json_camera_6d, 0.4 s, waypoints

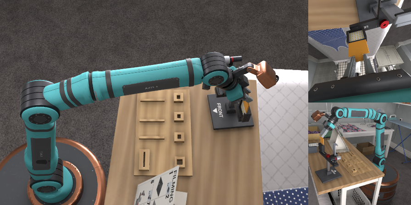R 322 -25 1365, 63 35 69, -9 -86 51, 23. Camera 1482, -2 -51 -86
{"arm": {"position": [0.322, -0.025, 1.365], "rotation": [-0.768, 0.382, 0.513, -0.086, -0.856, 0.509], "gripper": 0.023}}

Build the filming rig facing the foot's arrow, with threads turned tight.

{"arm": {"position": [0.323, -0.019, 1.376], "rotation": [-0.769, 0.382, 0.513, -0.086, -0.856, 0.509], "gripper": 0.000}}
